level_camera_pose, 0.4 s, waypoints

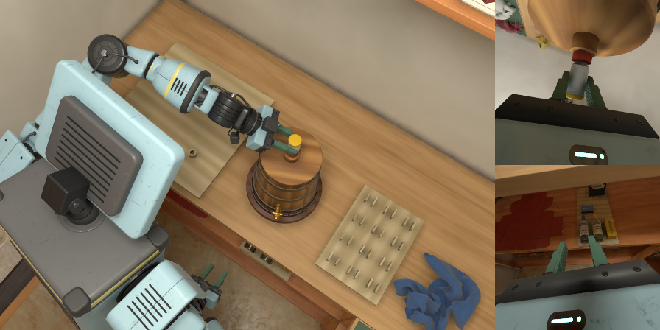R -95 1491 220, 45 53 72, 87 -8 -48, 40. L 123 1082 489, 84 49 -23, 26 0 97, 31. Base. Camera 2292, 0 93 37, 100 0 0
R476873305545553572587492452040 L531771372584549477526500597031 B500500500

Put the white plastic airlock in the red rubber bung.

L531771372584550478526500597058
